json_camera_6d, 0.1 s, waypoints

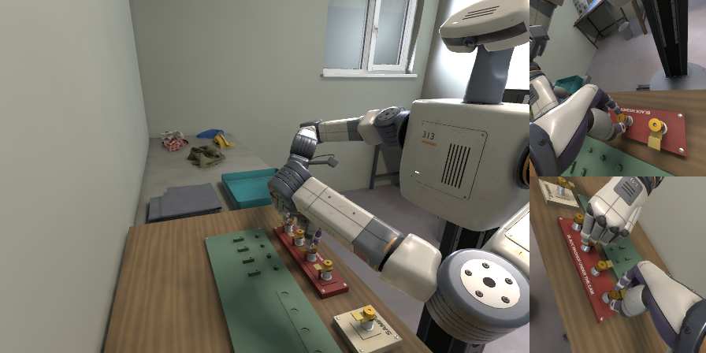R 72 125 802, -1 94 35, -55 29 -79, 7, tips 15 31 124, 15 60 126, 7 45 63, -10 42 57, -22 41 51. L 120 170 678, 0 94 34, -55 28 -78, 6, tips 16 -32 124, 16 -61 125, 6 -44 63, -10 -42 57, -22 -42 51. Base. Camera 457, 0 -94 -35
{"right": {"position": [0.072, 0.125, 0.802], "rotation": [0.836, 0.194, -0.514, -0.549, 0.286, -0.786], "gripper": 0.007, "thumb": [0.015, 0.031, 0.124], "index": [0.015, 0.060, 0.126], "middle": [0.007, 0.045, 0.063], "ring": [-0.010, 0.042, 0.057], "little": [-0.022, 0.041, 0.051]}, "left": {"position": [0.120, 0.170, 0.678], "rotation": [0.834, 0.192, -0.517, -0.551, 0.284, -0.785], "gripper": 0.006, "thumb": [0.016, -0.032, 0.124], "index": [0.016, -0.061, 0.125], "middle": [0.006, -0.044, 0.063], "ring": [-0.010, -0.042, 0.057], "little": [-0.022, -0.042, 0.051]}, "base": [0.000, 0.000, 0.000]}

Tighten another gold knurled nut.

{"right": {"position": [0.073, 0.125, 0.802], "rotation": [0.836, 0.195, -0.514, -0.549, 0.286, -0.785], "gripper": 0.000, "thumb": [0.015, 0.032, 0.124], "index": [0.015, 0.059, 0.125], "middle": [0.007, 0.044, 0.064], "ring": [-0.009, 0.041, 0.057], "little": [-0.021, 0.040, 0.052]}, "left": {"position": [0.120, 0.170, 0.678], "rotation": [0.846, 0.187, -0.500, -0.534, 0.288, -0.795], "gripper": 0.000, "thumb": [0.016, -0.033, 0.124], "index": [0.016, -0.060, 0.125], "middle": [0.006, -0.044, 0.064], "ring": [-0.010, -0.042, 0.057], "little": [-0.022, -0.041, 0.052]}, "base": [0.000, 0.000, 0.000]}
